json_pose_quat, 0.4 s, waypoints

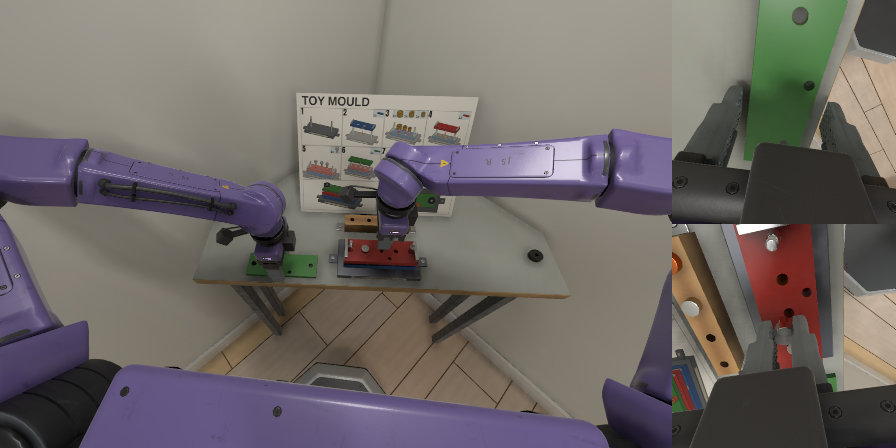R 430 -66 917, 0 0 -100, -100 -6 0, 17. L 385 168 851, 0 0 -100, -100 -7 0, 69. Base. Camera 120 7 1422, 56 6 -83, 11 -99 0
{"right": {"position": [0.430, -0.066, 0.917], "rotation": [0.002, -0.728, 0.685, 0.000], "gripper": 0.017}, "left": {"position": [0.385, 0.168, 0.851], "rotation": [0.002, 0.730, -0.684, 0.000], "gripper": 0.069}, "base": [0.000, 0.000, 0.000]}

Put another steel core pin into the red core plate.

{"right": {"position": [0.426, -0.067, 0.913], "rotation": [0.000, -0.728, 0.686, 0.001], "gripper": 0.000}}
